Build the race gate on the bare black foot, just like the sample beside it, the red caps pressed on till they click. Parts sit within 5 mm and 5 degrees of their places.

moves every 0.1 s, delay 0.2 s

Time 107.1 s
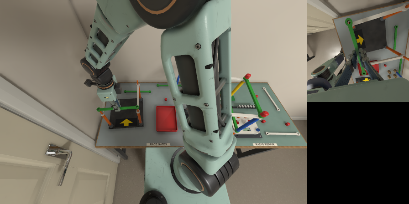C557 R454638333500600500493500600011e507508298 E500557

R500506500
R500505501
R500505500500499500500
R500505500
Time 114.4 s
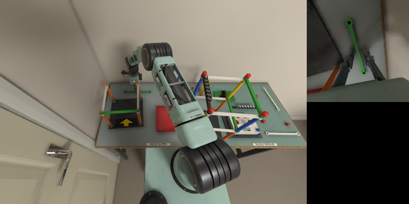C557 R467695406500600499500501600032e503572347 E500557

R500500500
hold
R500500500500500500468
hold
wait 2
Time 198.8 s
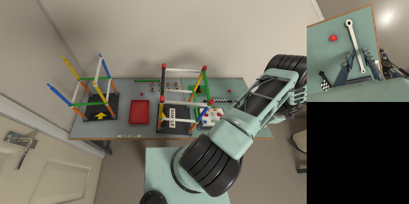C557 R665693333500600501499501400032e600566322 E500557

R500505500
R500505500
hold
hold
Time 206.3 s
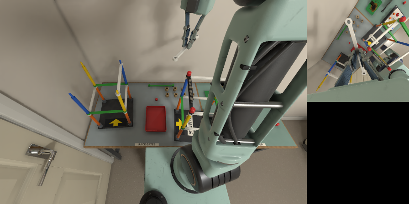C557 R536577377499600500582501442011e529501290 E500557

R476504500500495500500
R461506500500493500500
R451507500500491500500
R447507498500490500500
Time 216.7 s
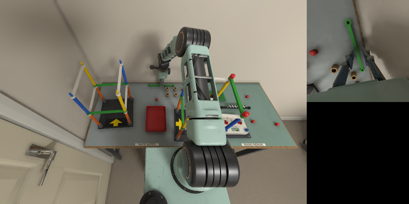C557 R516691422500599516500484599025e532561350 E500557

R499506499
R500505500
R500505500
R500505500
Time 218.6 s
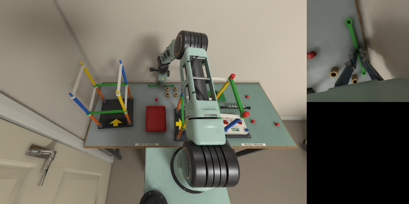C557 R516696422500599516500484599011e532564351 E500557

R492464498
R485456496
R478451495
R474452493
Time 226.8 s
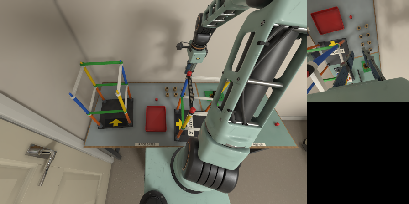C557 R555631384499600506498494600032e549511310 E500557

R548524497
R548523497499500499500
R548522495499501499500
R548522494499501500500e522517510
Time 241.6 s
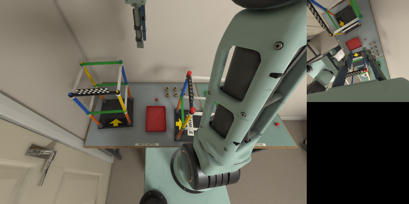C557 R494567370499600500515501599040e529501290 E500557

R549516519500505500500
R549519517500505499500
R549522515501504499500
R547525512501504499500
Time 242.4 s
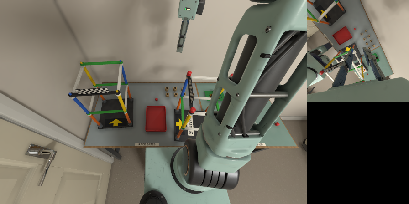C557 R536586384499600499528501596040e538503297 E500557

R543532500500505500500
R544533499500504500500
R544535497500504499500
R543534495501504499500
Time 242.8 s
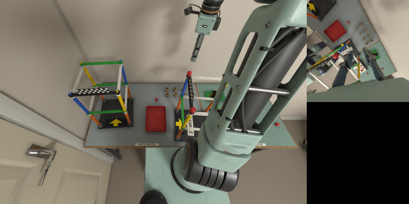C557 R555600384498600499535501594040e543505301 E500557

R543533494501504500500
R543533492500505500500
R544533490500505499500
R543532489500504499500
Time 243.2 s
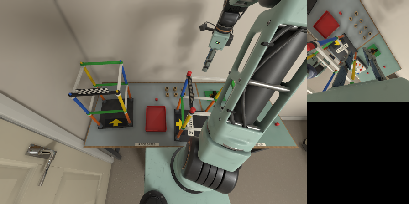C557 R575615382498600500541501591040e551509306 E500557

R544531487500504499500
R545530486501504500500
R545528485501504500500
R545527484500505499500
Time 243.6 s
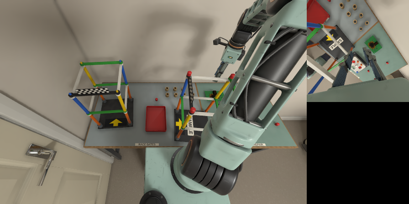C557 R594629376499600500547501588040e560514310 E500557

R545526483500505499500
R546525482500504500500
R547524481500504500500
R546524480500504499500
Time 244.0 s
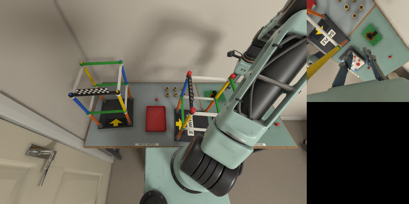C557 R614640369499600500553501585040e571520312 E500557

R545523480501505499500
R546522480501505499500
R546523478500504499500
R545524478500504499500
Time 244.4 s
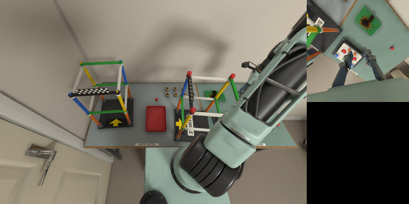C557 R634651360499600501558500581040e583529312 E500557

R544525479500504500500
R544526479500505500500
R544529478500505499500
R541531479501504499500
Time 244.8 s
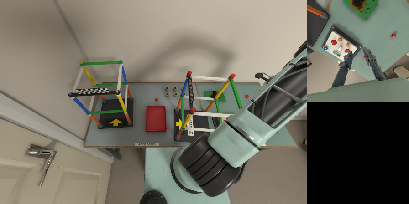C557 R654662351498600500564501577040e596541310 E500557

R537535481501504499500
R531538484500504499500
R520537489500504499500
R511532494
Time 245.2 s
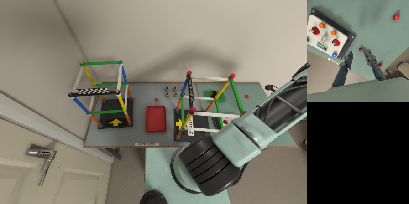C557 R670677343498600501568501573040e608557307 E500557

R506524498500502499500
R502515500500501499500
R500508500
R500503500
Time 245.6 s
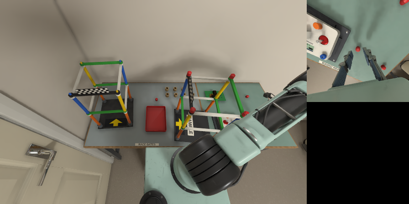C557 R673688341499600501571501571040e611567307 E500557

hold
hold
R500500500
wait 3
R499500500
hold
hold
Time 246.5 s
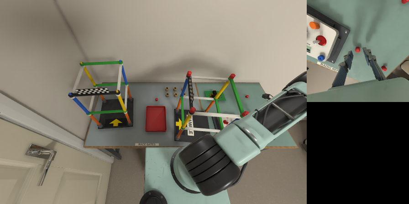C557 R673689341499600501570500571040e611567307 E500557

hold
R500502501
R499504501
R499506500
R499506500
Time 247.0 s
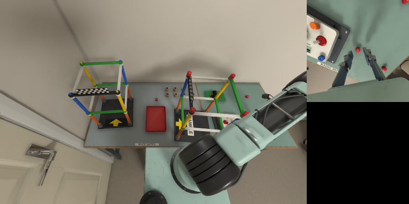C557 R673689341499600501570500571040e611568307 E500557

R500506500
R500506501
R500506500
R500505500
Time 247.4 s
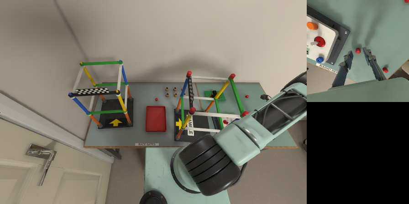C557 R673692341499600501570500571040e611570308 E500557

R500505500
R500505500
R500504500
hold
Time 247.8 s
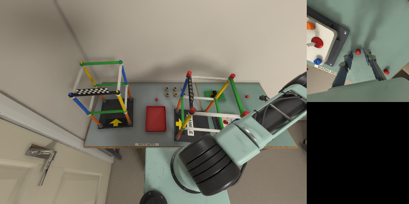C557 R673694341499600501570500571040e611572308 E500557

hold
hold
R500500500500500500474
hold
hold
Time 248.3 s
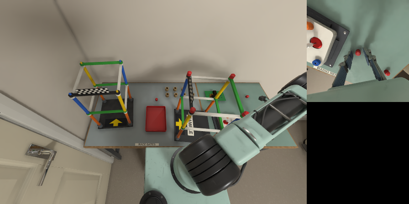C557 R673695341499600501570500571040e612572308 E500557

hold
hold
hold
hold
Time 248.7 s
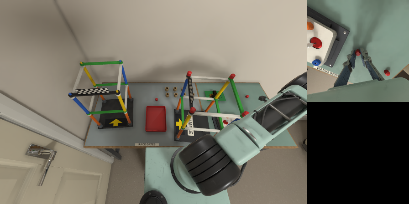C557 R673695341499600501570500571019e612572308 E500557

R500500500500500500493
R500500500500500500504
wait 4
R499490500
R498478502e494481502
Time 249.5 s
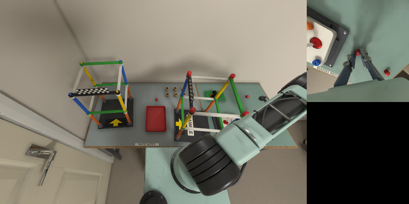C557 R673695341499600501570500571019e612572308 E500557

R491465508e488470506
R482460515
R473462521
R465466526
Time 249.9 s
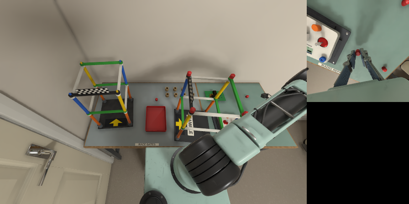C557 R670684344500600501570499571019e607560310 E500557

R460471527
R458474527
R456476526
R456477525
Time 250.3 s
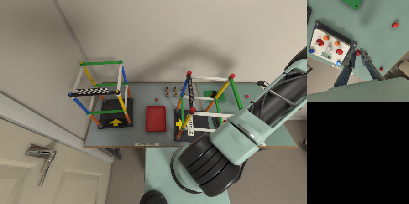C557 R654670354500600501570499571019e596545315 E500557

R455477523
R454477521
R454476520
R454476519
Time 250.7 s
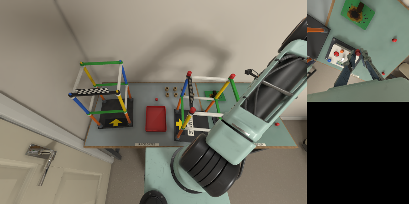C557 R635659365500600501571500571019e583533318 E500557

R453476517
R452475514
R452474513
R452474512
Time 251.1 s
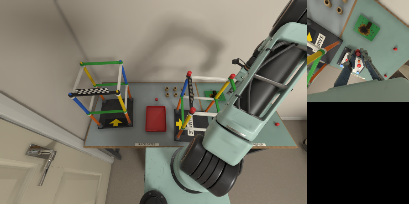C557 R614649372500600501570500571019e569524317 E500557

R452475511
R451475510
R451474509
R451474509
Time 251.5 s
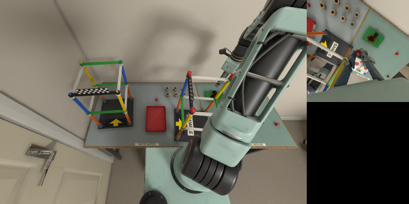C557 R593637378500600501570500571019e557516314 E500557

R451474508
R451476507
R451476506
R451476506
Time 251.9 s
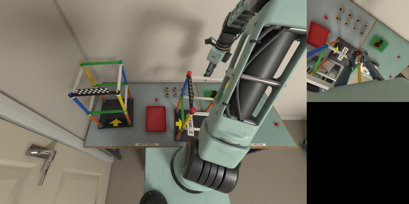C557 R572626381500600500570500571019e547510309 E500557

R450476506
R450476505
R449476504
R449478503
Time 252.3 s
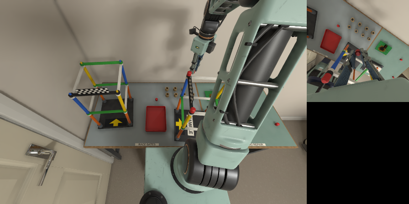C557 R550615383500600500570500571019e539507304 E500557

R448478503
R449479503
R449480503
R448481502
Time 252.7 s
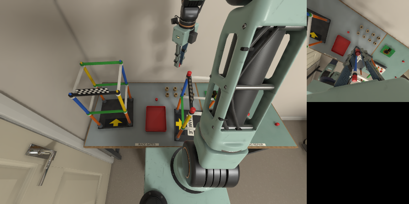C557 R527606384500600500570500571019e532505302 E500557

R447482501e482502503
R447483501
R447484501
R446485501
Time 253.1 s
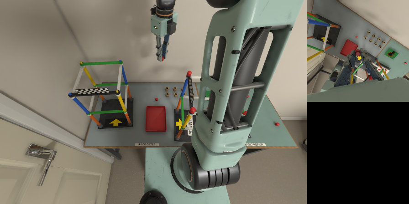C557 R504597385499600500570501571019e525506303 E500557

R446487501
R446489500
R444492500
R446497500
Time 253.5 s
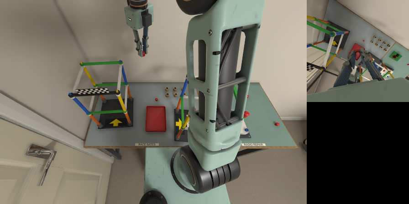C557 R481591385500600499570501571019e517510307 E500557

R456507500
R468514500
R482516500
R492514500
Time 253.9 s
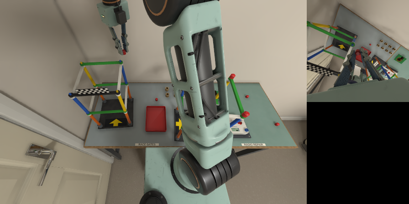C557 R460591385500600499570501571019e508516312 E500557

R498510500
R500506500
R501503500
hold
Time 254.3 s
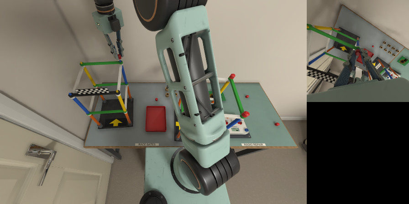C557 R456597385499600499570501571019e506517313 E500557

hold
R500500500
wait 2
R500501500
R500503500
R499505501
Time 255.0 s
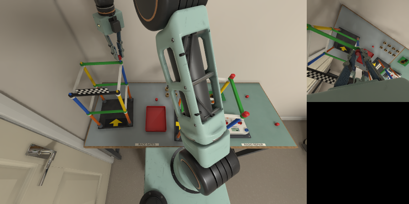C557 R457597385499600500570501571019e506517313 E500557

R499505501
R500504500
R501504500
R500504500
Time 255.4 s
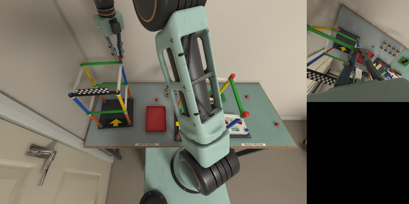C557 R456599385499600499570501571019e506517314 E500557

R500505500
R500504500
hold
hold
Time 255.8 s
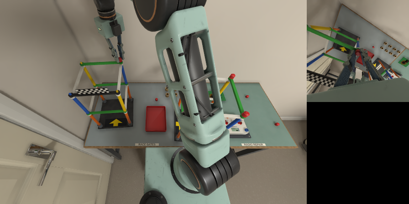C557 R456601385499600500570501571019e506517314 E500557

R500501500500500500510
R500501500500500500508
hold
hold
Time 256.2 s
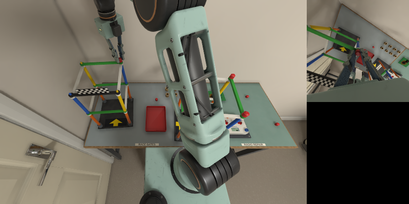C557 R457601385499600500570501571026e506517314 E500557

R500497500
R500492500
R500490499
R501490499
